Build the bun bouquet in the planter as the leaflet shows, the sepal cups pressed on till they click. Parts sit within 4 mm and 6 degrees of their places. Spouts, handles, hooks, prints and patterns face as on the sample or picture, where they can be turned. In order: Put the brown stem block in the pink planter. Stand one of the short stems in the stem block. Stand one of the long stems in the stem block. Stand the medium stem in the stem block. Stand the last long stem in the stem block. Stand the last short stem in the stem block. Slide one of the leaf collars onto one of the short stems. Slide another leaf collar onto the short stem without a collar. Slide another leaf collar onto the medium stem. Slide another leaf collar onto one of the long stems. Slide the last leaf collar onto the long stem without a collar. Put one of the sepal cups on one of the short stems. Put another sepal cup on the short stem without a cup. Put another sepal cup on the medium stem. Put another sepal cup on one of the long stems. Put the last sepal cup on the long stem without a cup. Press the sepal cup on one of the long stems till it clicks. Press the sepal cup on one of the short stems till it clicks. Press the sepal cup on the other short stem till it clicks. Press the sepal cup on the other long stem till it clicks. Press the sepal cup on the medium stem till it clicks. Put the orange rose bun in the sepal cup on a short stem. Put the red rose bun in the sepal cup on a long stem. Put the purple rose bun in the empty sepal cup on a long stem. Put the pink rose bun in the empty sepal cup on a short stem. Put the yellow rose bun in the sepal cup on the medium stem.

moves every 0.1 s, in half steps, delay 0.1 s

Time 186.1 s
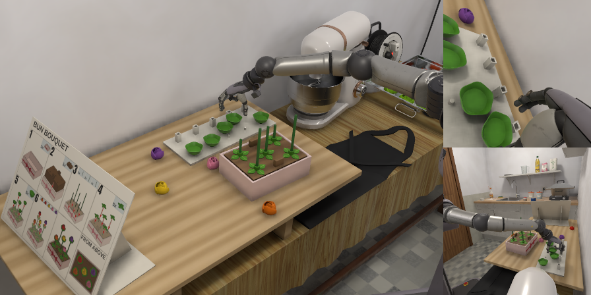C537 R515749636500600500406500535065t513501605i520579605m505579605r492534555e609691611

R502532500500496498500t500504500i500494500m500495500
R502534500t500504500i500495500m500495500
R502530498t500504500i500495500m500495500
R502522498t500504500i500495500m500495500
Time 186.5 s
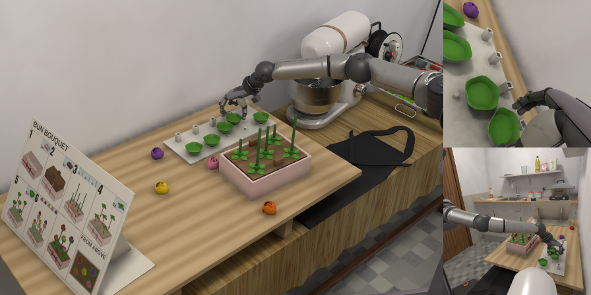C537 R515754636501600500406501534054t513506605i520572605m505573606r492534555e607693610

Rt500501500i500495500m500495500
Rt500499500i500495500m500495500
Ri501500500m500495500
Ri500501500m500495500
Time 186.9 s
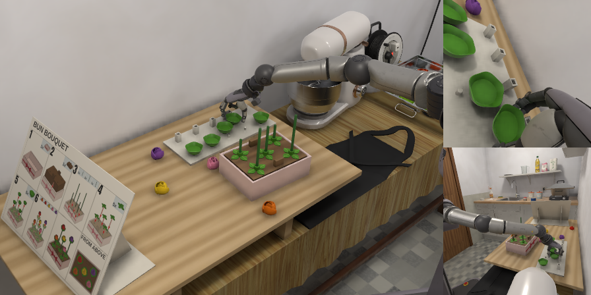C537 R515756637500600500406501534049t513506605i520568605m505567606r492534555e607693609

Rm500494500
Rt500504500i500497500m500498499
Rt500510500i500495500m500498499r500500498
Rt500511500i500495500m500498499
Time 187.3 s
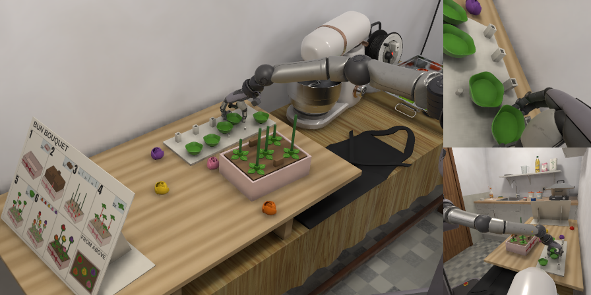C537 R515756636501600500406501534047t513506605i520566605m505565605r492534555e607694609

Ri500496500m500495499r500500497
Ri499495500
Rm500494499r500500498
Rr500500498
hold
Rm500495499r500500498
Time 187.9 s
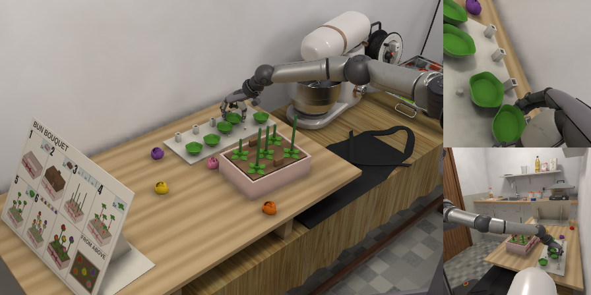C537 R515756636501600500406501534046t513507605i520566606m505565605r492534551e607693609

R502490498
R502482498r500500498
R502476498
R502474498
R502480498r500501499
